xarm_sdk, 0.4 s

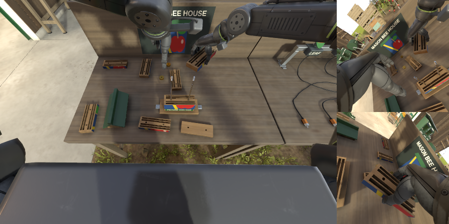R 584 -133 199, 0 -1 -100, 64 77 0, 52, tips 12 5 105, 18 70 105, 3 71 105, -11 71 102, -23 70 92. L 455 15 312, 0 0 -100, -100 2 0, 73, tips 13 4 105, 18 -82 106, 4 -82 106, -11 -82 102, -23 -82 89. Base. Camera 119 0 565, 47 1 -88, 1 -100 0
right.set_servo_cartesian([583.8, -132.7, 199.1, -179.7, 0.4, 140.5])
right.set_gripper_position(552)
right.move_thumb(12.0, 5.3, 104.9)
right.move_index(17.9, 70.0, 105.4)
right.move_middle(3.2, 70.6, 105.3)
right.move_ring(-10.5, 70.7, 102.4)
right.move_little(-22.9, 70.4, 91.6)
left.set_servo_cartesian([455.2, 15.2, 311.6, -179.8, 0.1, -91.1])
left.set_gripper_position(773)
left.move_thumb(13.1, 3.8, 104.8)
left.move_index(17.8, -81.8, 105.5)
left.move_middle(3.8, -82.4, 105.5)
left.move_ring(-10.7, -82.5, 102.3)
left.move_little(-22.9, -81.8, 89.0)
base.move(0.0, 0.0, 0.0)

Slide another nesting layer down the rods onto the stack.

right.set_servo_cartesian([511.9, -79.4, 258.3, -179.8, -0.1, 110.6])
right.set_gripper_position(397)
right.move_thumb(13.0, 37.3, 98.9)
right.move_index(17.6, 53.0, 103.3)
right.move_middle(3.4, 62.4, 104.1)
right.move_ring(-10.5, 67.1, 102.3)
right.move_little(-22.4, 67.9, 91.8)
left.set_servo_cartesian([454.5, 97.3, 373.0, -179.9, 0.3, -91.1])
left.set_gripper_position(774)
left.move_thumb(13.2, 3.7, 104.9)
left.move_middle(3.8, -81.8, 105.5)
left.move_ring(-10.6, -82.6, 102.2)
left.move_little(-23.2, -82.9, 88.4)
base.move(0.0, -0.1, 0.0)
